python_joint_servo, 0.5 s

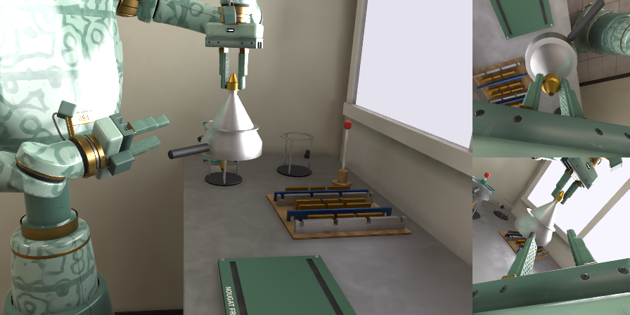R joints -3 20 -26 108 -82 54 24, 337 3 305, 24 96 14, 57 -25 78, 50. L joints 68 45 -60 119 136 -141 -137, 379 200 383, 1 0 -100, -98 -18 -1, 27. Torso joints 555. Base. Camera 827 -551 473, -48 83 -28, 86 51 3
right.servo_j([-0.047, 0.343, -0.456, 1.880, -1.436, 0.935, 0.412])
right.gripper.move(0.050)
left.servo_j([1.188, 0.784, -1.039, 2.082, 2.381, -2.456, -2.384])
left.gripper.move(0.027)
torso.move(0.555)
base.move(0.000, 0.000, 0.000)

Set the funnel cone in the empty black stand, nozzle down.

right.servo_j([-0.010, 0.162, -0.495, 1.404, -1.128, 1.269, 0.371])
left.servo_j([1.191, 0.784, -1.039, 2.082, 2.384, -2.456, -2.383])
left.gripper.move(0.000)
